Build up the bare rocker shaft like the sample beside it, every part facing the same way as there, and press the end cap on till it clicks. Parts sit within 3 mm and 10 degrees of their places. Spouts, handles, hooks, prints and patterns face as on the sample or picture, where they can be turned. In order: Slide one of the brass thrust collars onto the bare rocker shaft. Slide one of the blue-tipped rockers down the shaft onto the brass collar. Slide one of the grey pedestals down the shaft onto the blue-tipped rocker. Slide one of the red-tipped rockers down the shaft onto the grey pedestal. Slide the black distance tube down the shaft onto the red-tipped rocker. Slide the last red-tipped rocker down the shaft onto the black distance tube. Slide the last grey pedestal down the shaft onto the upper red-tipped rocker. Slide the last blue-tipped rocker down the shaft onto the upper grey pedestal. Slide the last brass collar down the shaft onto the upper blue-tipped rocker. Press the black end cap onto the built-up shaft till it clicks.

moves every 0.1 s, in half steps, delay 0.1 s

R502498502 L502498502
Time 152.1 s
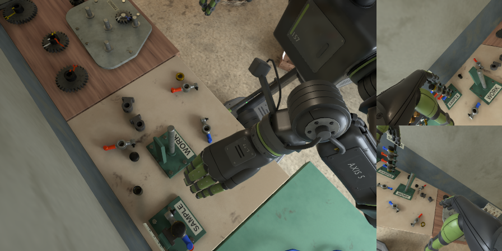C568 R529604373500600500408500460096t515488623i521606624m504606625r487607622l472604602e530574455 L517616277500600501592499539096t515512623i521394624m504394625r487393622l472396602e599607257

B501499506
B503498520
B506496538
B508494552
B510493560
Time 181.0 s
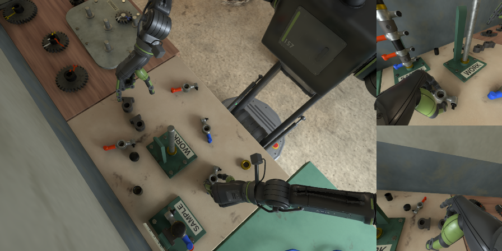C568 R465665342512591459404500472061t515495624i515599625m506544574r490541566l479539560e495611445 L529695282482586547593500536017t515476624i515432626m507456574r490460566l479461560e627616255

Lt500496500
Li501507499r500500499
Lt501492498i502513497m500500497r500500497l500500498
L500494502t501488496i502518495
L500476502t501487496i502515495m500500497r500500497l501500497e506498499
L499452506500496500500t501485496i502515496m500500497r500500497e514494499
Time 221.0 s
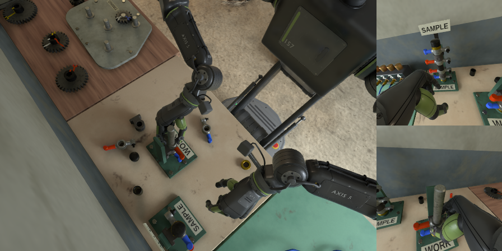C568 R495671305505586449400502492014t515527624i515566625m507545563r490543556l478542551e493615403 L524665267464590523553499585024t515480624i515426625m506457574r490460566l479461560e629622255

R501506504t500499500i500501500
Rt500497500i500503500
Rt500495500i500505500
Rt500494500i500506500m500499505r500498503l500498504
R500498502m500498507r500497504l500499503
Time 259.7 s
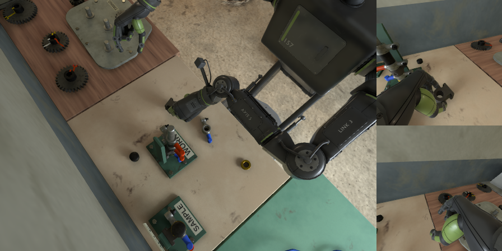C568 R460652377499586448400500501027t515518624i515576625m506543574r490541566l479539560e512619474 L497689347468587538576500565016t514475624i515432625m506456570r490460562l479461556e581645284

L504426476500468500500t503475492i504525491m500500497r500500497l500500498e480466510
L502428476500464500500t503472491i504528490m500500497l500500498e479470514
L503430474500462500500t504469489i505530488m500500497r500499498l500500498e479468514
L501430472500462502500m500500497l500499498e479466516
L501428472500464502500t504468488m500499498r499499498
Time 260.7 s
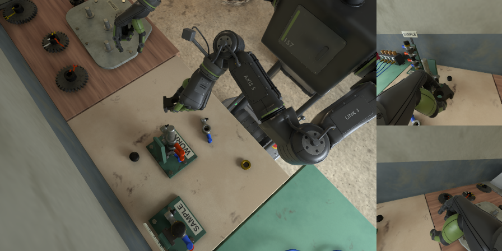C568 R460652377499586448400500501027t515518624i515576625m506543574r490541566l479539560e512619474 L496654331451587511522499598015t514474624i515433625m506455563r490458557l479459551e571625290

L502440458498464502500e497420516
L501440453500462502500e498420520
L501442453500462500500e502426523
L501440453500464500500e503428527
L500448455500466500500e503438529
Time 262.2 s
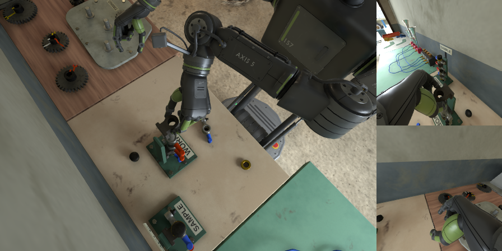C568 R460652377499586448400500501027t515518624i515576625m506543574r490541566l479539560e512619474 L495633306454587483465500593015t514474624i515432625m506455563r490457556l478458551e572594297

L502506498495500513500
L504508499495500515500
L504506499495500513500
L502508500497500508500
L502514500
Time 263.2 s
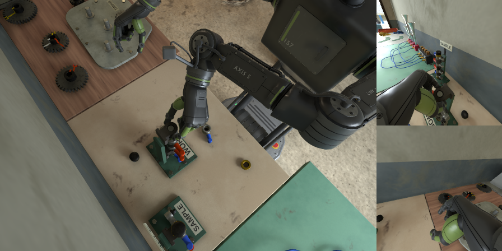C568 R460652377499586448400500501027t515518624i515576625m506543574r490541566l479539560e512619474 L494645306445581479464500593015t514474624i515432625m506455563r490457556l478458551e572602294

L502538500t503476492i504523492e494542497
L502518498t501492498i501508498e496526499
Lt500501500i500499500
Lt500503500i499497500
Lt500505500i500496500
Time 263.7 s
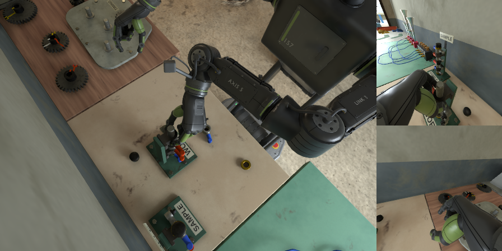C568 R460652377499586448400500501027t515518624i515576625m506543574r490541566l479539560e512619474 L494654306445581479464500593017t514475624i515431625m506455563r490457556l478458551e571611292

Lt501509500i500492500m500501505r500500503l500502504
Lt501507500m500502507r500501504l500501503
L504498501t501504500i500497500m500502508r500502507l501502506
L510492502500500498500m500500506
L525476509503500494500t500499500m500499504r500500503l500500503
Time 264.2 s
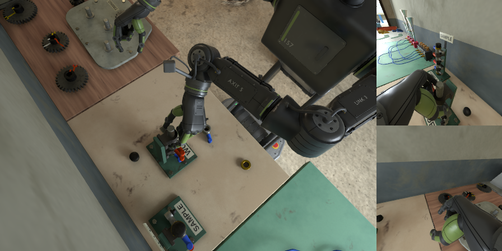C568 R460652377499586448400500501027t515518624i515576625m506543574r490541566l479539560e512619474 L494654306445581479464500593029t515484624i515423625m506457570r490458560l478460554e571611292

L543468512504502489500r500500502l500500502
L557478509505512485500t500499500r500500502l500500502e523470474
R511500494 L565498502505524485500m500500501e539466456
R528506479 L562514493502532490500e547482446
R550516462 L555524488501536496500r500501501e552502440
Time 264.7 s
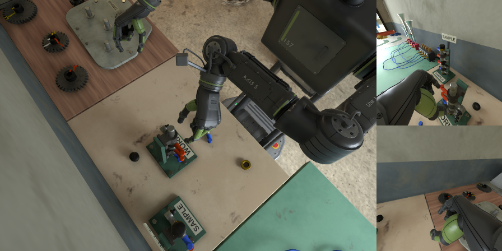C568 R461653376499586448400500501027t515518624i515576625m506543574r490541566l479539560e512619474 L505650308452586486473500596028t515483624i515423625m506456574r490459565l478461559e576605286

R567526447502502500500 L552528485500538500500e558508440
R578530439 L552528485500538500500e562510442
R583530438 L551528487500538500500
R581530438 L551528489502538498500e569524448
R581532438e456502421 L553528487500538498500e574530451
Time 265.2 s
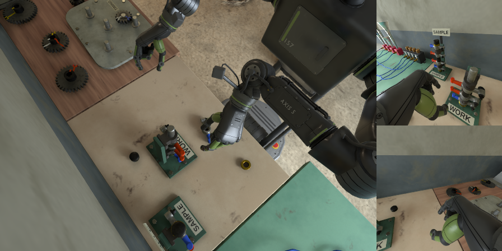C568 R478660363499586449400499502027t515518624i515576625m506543574r490541566l479539560e504619464 L519657305451587504508500600028t515483624i515423625m506456574r490460566l478461559e592607270

R583530438e456504406 L551526487500538500500e582522454
R583530438e459510395 L551526487500538500500e585518461
R581532438502500498500 L551526487502538500500e592516466
R581530438 L551528487502538500500
R583532438 L551526487500538500500
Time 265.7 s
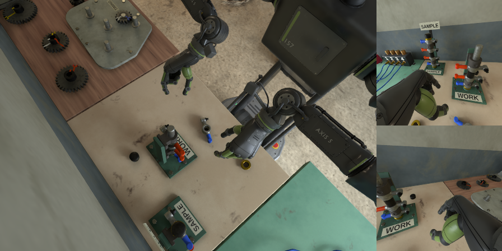C568 R498668347499586449400500502027t515518624i515576625m506543574r490541566l479539560e493622438 L531664303455587519539500592028t515483624i515423625m506456574r490460566l479461559e615613258

R581530438e498526369 L549524489500538502500
R578532439 L549526489502536502500
R573532444 L549528489502538500500
R561536456 L547526488500538500500
R535538474e518526446 L547526490500538500500
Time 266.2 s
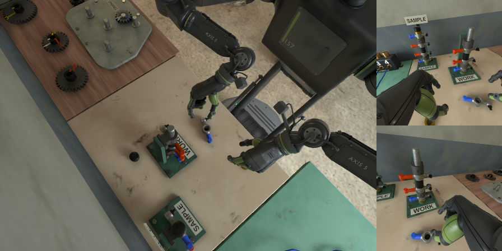C568 R521678329499587450400500502027t515518624i515576625m506543574r490541566l479539560e493630405 L546673299465587536571500570028t515483624i515423625m506456574r490460566l479461559e642618254

R516532491500500500500 L546528492500538500500
R504516501 L542528494500536500500
R499504504500500500500 L536530494500530500500
L523534496500520500500
L510534500500510500500e500502500
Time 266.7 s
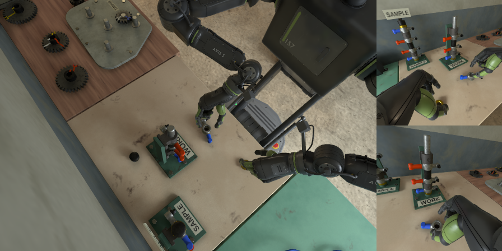C568 R526685325499587450400500502027t515518624i515576625m506543574r490541566l479539560e495635398 L558681297478587545590500544028t515483624i515423625m506456574r490460566l479461559e659619257

L504520501
hold
hold
hold
hold
L499498504
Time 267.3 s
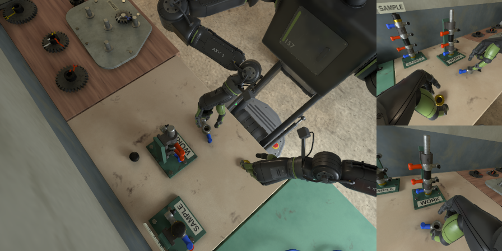C568 R526685325499587450400500502027t515518624i515576625m506543574r490541566l479539560e495635398 L560686296480586546592500540028t515483624i515423625m506456574r490460566l479461559e660620257

R499498504 L497498506
hold
R499498504
hold
hold
R501516504
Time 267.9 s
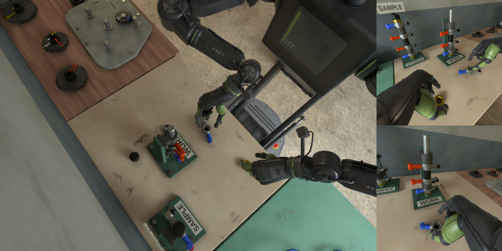C568 R525685325499587450400500502027t515518624i515576625m506543574r490541566l479539560e495635398 L559686297480586546592500540028t515483624i515423625m506456574r490460566l479461559e659620257

R503534507500498500500
R501540506
R499534504t500505500i500495500
R502520502
R502506502t500505500
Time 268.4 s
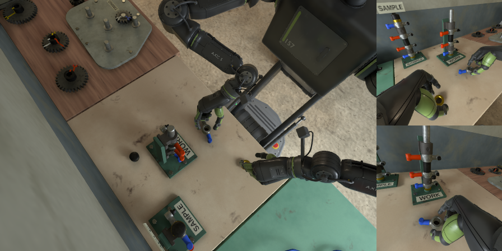C568 R526692326500587451400500501026t515519624i515575625m506543574r490541566l479539560e496639399 L559686297480586546592500540028t515483624i515423625m506456574r490460566l479461559e659620257

Rt500504500i500495500
Rt500504500
Ri500495500
Rt500504500i500495500
Rt500504500i500499500
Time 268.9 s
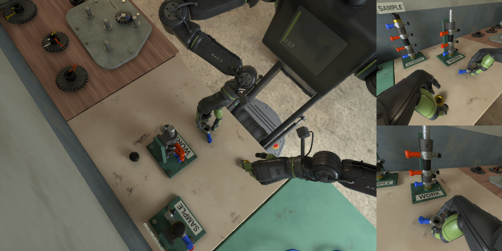C568 R526693326499587450400500501015t515526624i515568626m507543574r490541566l479539560e496640399 L559686296480586546592500540028t515483624i515423625m506456574r490460566l479461559e659620257

Rt501500500i500498500
Rt501505499i501493498r500500499l500500499
Rt501510497i502487496m500500497r500500497l500500497
R500496502t501514496i502485495l501500497
R500476502i502486496m500500497r500500497e496484497
R496452499500498500500t501514496m500500497r500500497l501501497e492468501
R487430494500494500500m500500497e486452512
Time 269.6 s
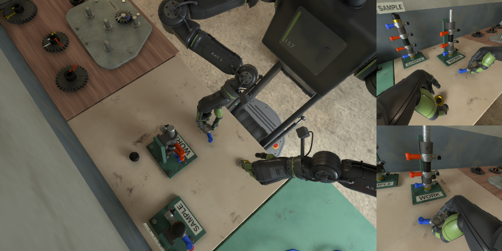C568 R526690326500587450400500501013t515527624i515566625m507544571r490541563l479539557e496639399 L559686296480586546592500540028t515483624i515423625m506456574r490460566l479461559e659620257

R476414487500490500500m500500497r500500497e483444523
R467404482500486500500m500500497r500500497l500500498e484436532
R463400479498484500500e488430534
R462398477498482500500m500500497r499501497l500500498
R462398477500482500500
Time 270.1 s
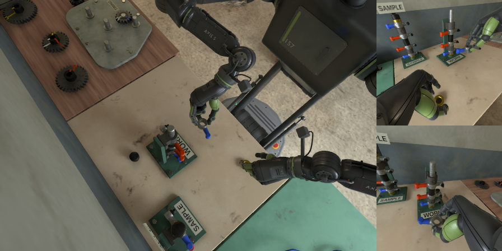C568 R518667321506587451401500489013t515527624i515566625m507544566r491540559l479540553e492623405 L559686297480586546592500540028t515483624i515423625m506456574r490460566l479461559e659620257

R460398476500484500500
R458402474500484500500m500501498r500501498l500501499e500454524
R453404471498482502500e502456521
R449410468498482502500e504462511
R445420465500484500500
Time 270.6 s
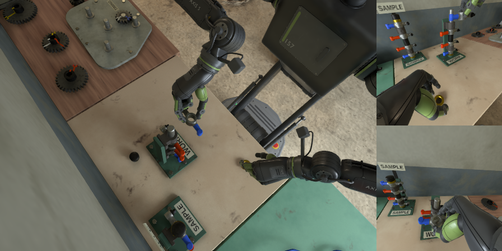C568 R506641313513587452404500473013t515527624i515566625m507545563r490542556l478541551e492610412 L559686297480586546592500540028t515483624i515423625m506456574r490460566l479461559e659620257

R445438465500486500500r500501500l500501500
R454474471500490500500
R467504482
R483512493
hold
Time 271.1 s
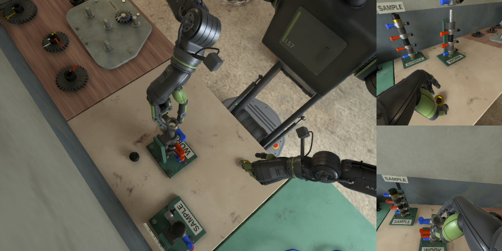C568 R495632305518587454406501465013t515527624i515566625m507545563r490543556l478542551e492607410 L559686296480586546592500540028t515483624i515423625m506456574r490460566l479461559e659620257

R502498502498500502500
hold
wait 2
Lt500503501i500496501
Lt500512502i500486502
R501496504 Lt500522500i500480500
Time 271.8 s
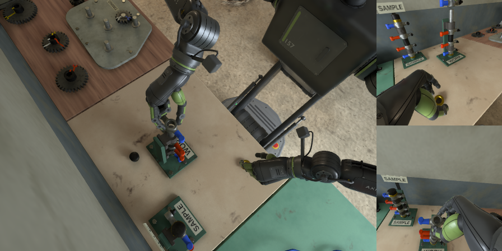C568 R495633305518587453406500465013t515527624i515566625m507545563r490543556l478542551e492608410 L559686296480586546592500540029t515483624i515423625m506456574r490460566l479461559e659620257

Lt500525498i500477497
Lt501519497i501484497
hold
hold
Lt500501500
